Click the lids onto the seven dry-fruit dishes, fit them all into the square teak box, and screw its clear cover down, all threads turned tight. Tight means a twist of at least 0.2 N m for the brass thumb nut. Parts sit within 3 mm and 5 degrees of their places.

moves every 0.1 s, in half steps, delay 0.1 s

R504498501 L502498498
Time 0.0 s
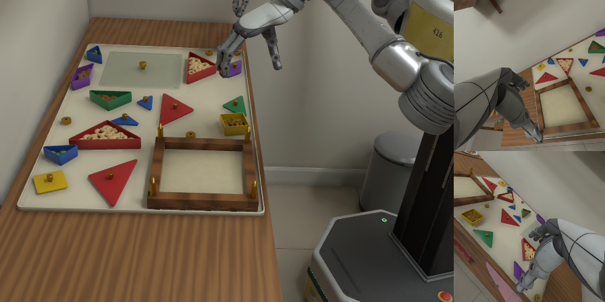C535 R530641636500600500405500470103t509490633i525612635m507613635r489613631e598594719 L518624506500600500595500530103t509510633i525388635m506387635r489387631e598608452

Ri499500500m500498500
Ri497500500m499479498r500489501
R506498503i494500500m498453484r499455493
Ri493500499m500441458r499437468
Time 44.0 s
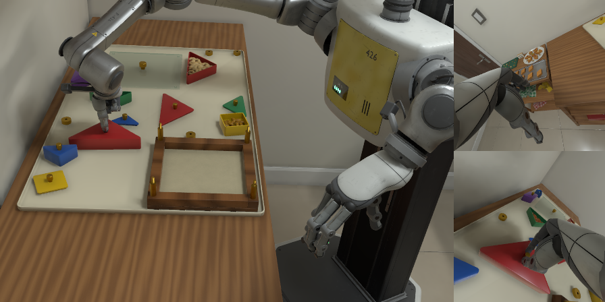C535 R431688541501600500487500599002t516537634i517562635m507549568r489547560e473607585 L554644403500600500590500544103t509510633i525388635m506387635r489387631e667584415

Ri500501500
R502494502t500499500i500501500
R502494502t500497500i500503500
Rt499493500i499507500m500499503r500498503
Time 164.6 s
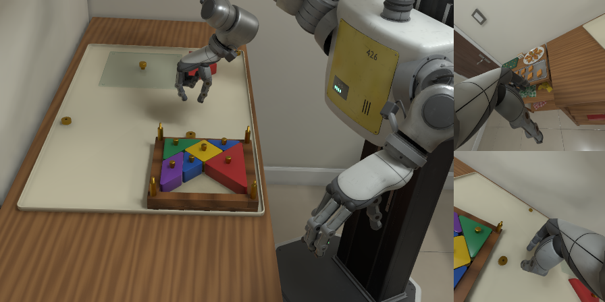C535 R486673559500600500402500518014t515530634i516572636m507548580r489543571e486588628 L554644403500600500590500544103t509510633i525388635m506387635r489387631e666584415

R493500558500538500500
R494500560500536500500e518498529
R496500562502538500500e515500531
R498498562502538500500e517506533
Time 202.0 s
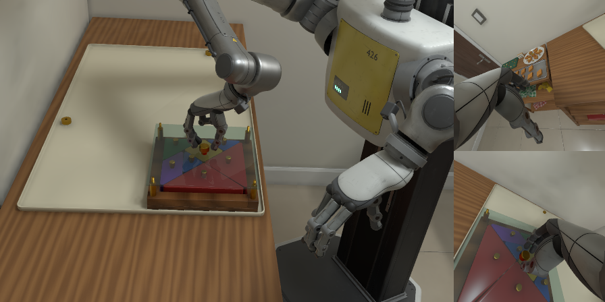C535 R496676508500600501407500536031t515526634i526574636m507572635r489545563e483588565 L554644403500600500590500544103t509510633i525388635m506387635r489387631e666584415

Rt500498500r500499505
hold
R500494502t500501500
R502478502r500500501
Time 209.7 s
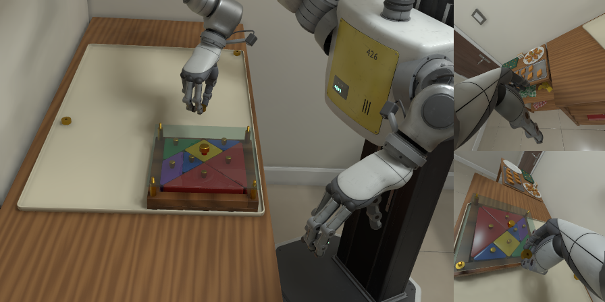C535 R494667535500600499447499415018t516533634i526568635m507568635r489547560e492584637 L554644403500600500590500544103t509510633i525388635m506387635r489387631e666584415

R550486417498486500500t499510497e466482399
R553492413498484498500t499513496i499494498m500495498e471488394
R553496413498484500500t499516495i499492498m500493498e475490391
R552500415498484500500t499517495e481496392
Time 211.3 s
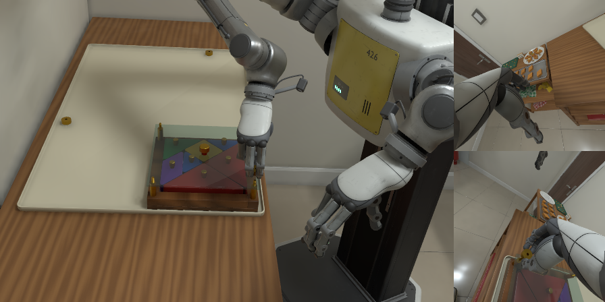C535 R525672480501600499478499402018t516533634i526568635m507568635r489547560e482585569 L554644403500600500590500544103t509510633i525388635m506387635r489387631e666584415

Rt499517495i498491498
Rt499517495m499493497
Rt498514495i499493497
R499498506t498512497i499494498m500495498
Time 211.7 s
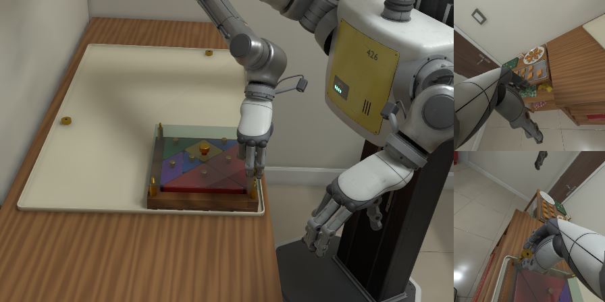C535 R525672480501600498478499402018t516534634i526568635m507568636r489547560e482585569 L554644403500600500590500544103t509510633i525388635m506387635r489387631e666584415

Rt498511497
Rt498513496i498493498m500495498
R502498502t498513496
Rt498512496
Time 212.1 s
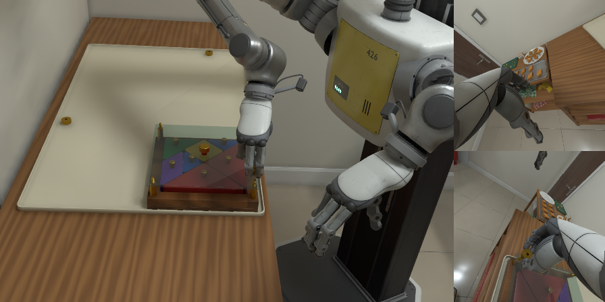C535 R525672481501600498478499402018t516533634i526568635m507568635r489547560e482585570 L554644403500600500590500544103t509510633i525388635m506387635r489387631e666584415

R502500502t498512496i499493498
R502506502t498513496
R502514502t498514496i499492498m500494498
R502516502498500502500t498515495m500493497
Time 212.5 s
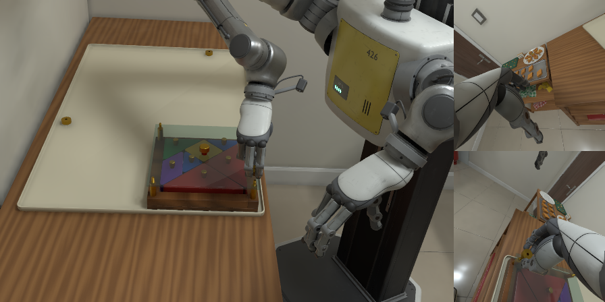C535 R525673481501600498478499402018t516533634i526568635m506568635r489547560e482586570 L554644403500600500590500544103t509510633i525388635m506387635r489387631e666584415

R502514502t498515495
R502510502t498515496
R502508502t498514496m500494498
R502508502t498514496
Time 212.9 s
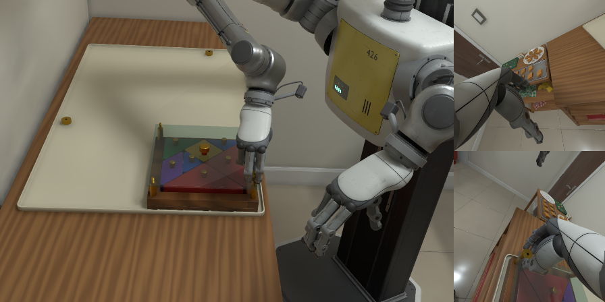C535 R525676481501600498478498402018t516534634i526568635m507567635r489547560e481588568 L554644403500600500590500544103t509510633i525388635m506387635r489387631e666584415

R502506502t498514496
R502506502t497513496
R501506504t497512496i499493498m500495498
Rt497512496
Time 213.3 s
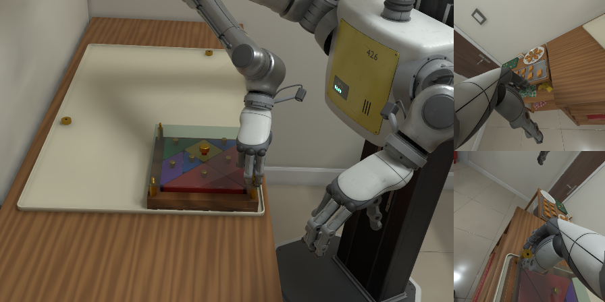C535 R525678480501600498478498402018t516533634i526568635m507567635r489547560e481590568 L554644403500600500590500544103t509510633i525388635m506387635r489387631e666584415

Rt497512497
Rt497513497i498493498
Rt497514496m500494498
R502500502502508500500t497513496
R502500502502532500500t497512496i499494498m500495498e513494468
R502500502504558501500t497511497
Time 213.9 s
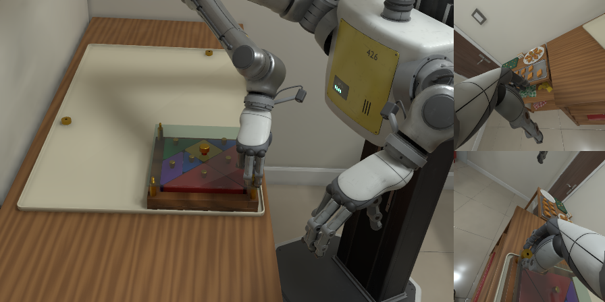C535 R525678481501600498476498403018t516534634i526568635m507568635r489547560e481590567 L554644403500600500590500544103t509510633i525388635m506387635r489387631e666584415

R502500502502582500500t497510497
R502500500502598502500t497511497i498493498
R502500502502604502500t497513496
R502500502500606502500t497514496
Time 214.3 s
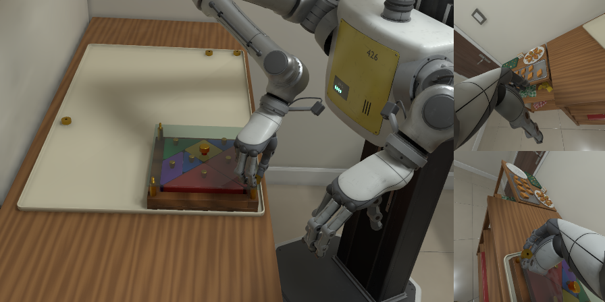C535 R525678481501600500427500431018t516533634i526568635m507567635r489547560e487589552 L554644403500600500590500544103t509510633i525388635m506387635r489387631e666584415

R500500502500606502500t497514496i499493498m500494498e548518417
R499500504502604502500t497514496
R499500504502604500500t497515496m500495498e549504437
R499500504502604500500t497514496e553484446
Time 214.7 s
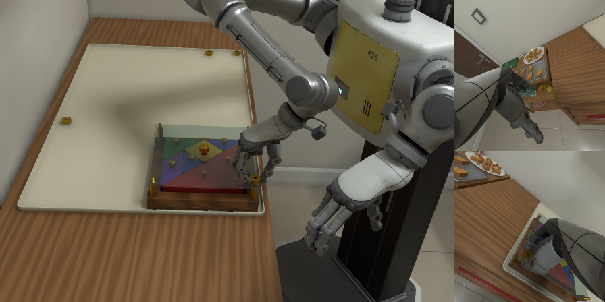C535 R525678480500600499400500504018t516533634i526568635m507567635r489547560e496593535 L554644403500600500590500544103t509510633i525388635m506387635r489387631e666584415

R501500504502604500500t497514496m500496499e546490457
R499500504500604500500t497514496i499495498m500497499e530506468
R499500504500604500500t497513496
R499500504500604500500t496513496i499495499
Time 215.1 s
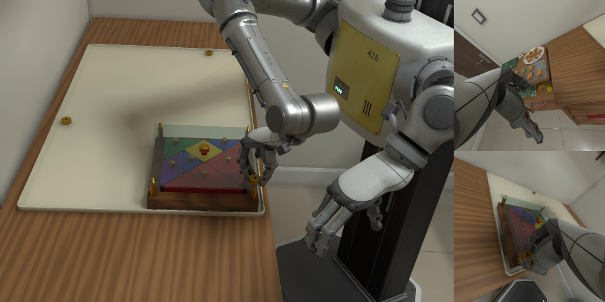C535 R525678480499600500432499574018t516532634i526567635m507567635r489547560e505591526 L554644403500600500590500544103t509510633i525388635m506387635r489387631e666584414

R499500504500604500500t497514496
R499500504500604500500t497515496m500496499
R499500504498606498500t497514496e463534526
R499500504498606498500t496513496
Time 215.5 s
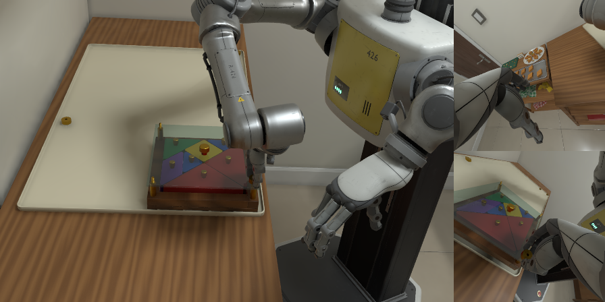C535 R525678480499600501504499600018t516532634i526567635m507567635r489547560e501600527 L554644403500600500590500544103t509510633i525388635m506387635r489387631e666584415

R499500504498604500500t496512497m500497499
R499500504498604500500t496511497i499496499e445530562
R499500506498604498500t496511497i499497499m500498499
R499500504498604498500t496510497
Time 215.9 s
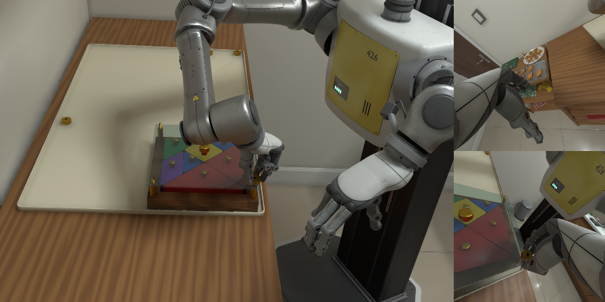C535 R525678480499600501574500568018t515532634i526567635m507567635r489547560e491604538 L554644403500600500590500544103t509510633i525388635m506387635r489387631e666584415

R499500504498606498500t496510497
R499500506498606498500t496511497
R501500506498606500500t496512497i499496499m500496499
R501500504496606499500t497514496i499495498m500495498
